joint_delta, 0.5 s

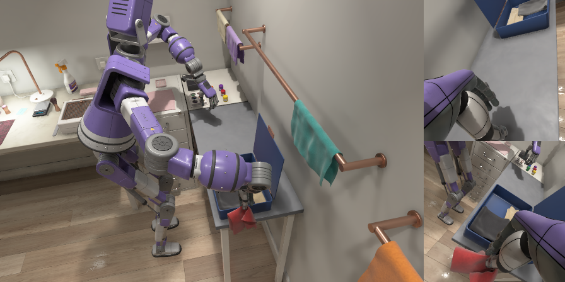R joints 79 74 -69 65 112 -85 -104, 393 -499 893, -6 -19 -98, -2 98 -19, 0, tips 15 38 125, 22 51 126, 3 52 126, -12 47 122. L joints 107 72 -123 123 54 -32 20, 364 219 838, -9 10 -99, -67 73 13, 36, tips 15 -21 125, 21 -72 125, 4 -72 125, -12 -73 122. Torso joints 460. Base. Camera 232 -1134 1757, 8 75 -65, 99 -16 -6

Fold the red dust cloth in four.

R476462484504445551534500t501514496i498493498m500496498r500501500 Lt500500500i500500500 B500500500
